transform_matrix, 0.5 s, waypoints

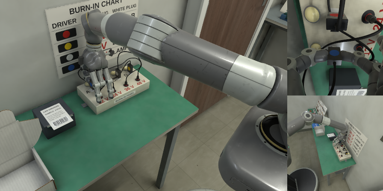R 760 40 75, -3 14 -99, -98 18 5, 19, tips 0 -24 157, 30 95 176, 0 19 159, -30 95 176. Base. Camera 137 560 754, 42 -61 -67, -78 -62 8
matrix: -0.183 -0.983 -0.026 0.760 -0.975 0.177 0.137 0.040 -0.130 0.051 -0.990 0.075; gripper: 0.019; thumb: 0.000 -0.024 0.157; index: 0.030 0.095 0.176; middle: 0.000 0.019 0.159; ring: -0.030 0.095 0.176
base: 0.000 0.000 0.000

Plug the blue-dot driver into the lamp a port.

matrix: -0.182 -0.983 -0.026 0.760 -0.975 0.177 0.136 0.040 -0.129 0.050 -0.990 0.079; gripper: 0.005; thumb: 0.000 -0.012 0.152; middle: 0.000 -0.001 0.149
